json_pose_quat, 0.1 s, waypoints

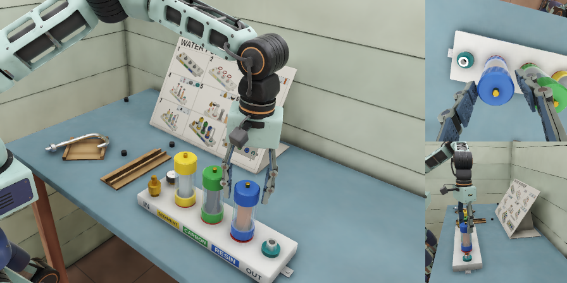R 354 -469 998, 0 0 -100, -47 88 0, 65. Base. Camera -163 -768 1471, 68 52 -52, 63 -78 4
{"arm": {"position": [0.354, -0.469, 0.998], "rotation": [0.002, 0.243, -0.970, -0.001], "gripper": 0.065}, "base": [0.000, 0.000, 0.000]}

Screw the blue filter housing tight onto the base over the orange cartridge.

{"arm": {"rotation": [0.000, 0.618, -0.786, 0.002]}}
